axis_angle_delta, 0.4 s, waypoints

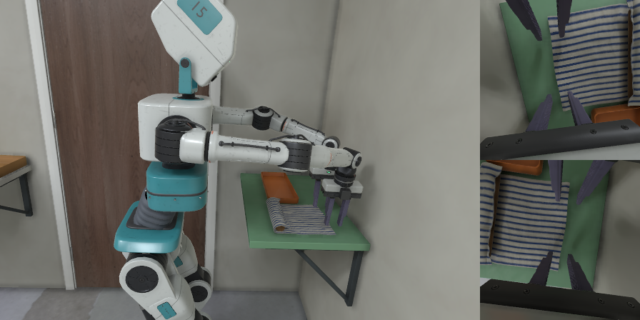R 602 -46 33, 0 13 -99, 100 -8 -1, 37. L 613 104 31, -2 0 -100, -100 7 2, 40. Base. Camera 130 -967 548, 12 95 -29, 99 -10 6

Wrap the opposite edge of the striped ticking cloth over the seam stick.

right position: -0.2 0.0 -0.6; rotation: 0.02 -0.99 0.13 0.9
left position: 0.0 0.0 -0.6; rotation: 0.05 -1.00 -0.04 1.2
base: 0.0 0.0 0.0
